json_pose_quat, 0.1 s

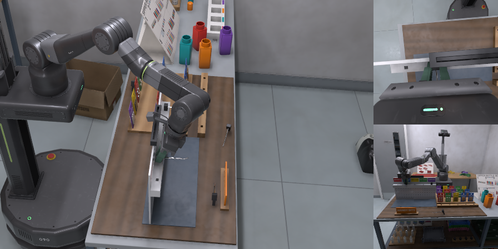R 553 -456 209, -37 0 -93, -1 100 0, 17. Base. Camera 651 -1558 1375, -1 73 -68, 100 5 4
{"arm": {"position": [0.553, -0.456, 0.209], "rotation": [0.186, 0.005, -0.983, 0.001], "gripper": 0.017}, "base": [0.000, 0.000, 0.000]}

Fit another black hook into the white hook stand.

{"arm": {"position": [0.553, -0.456, 0.205], "gripper": 0.009}, "base": [0.000, 0.000, -0.001]}
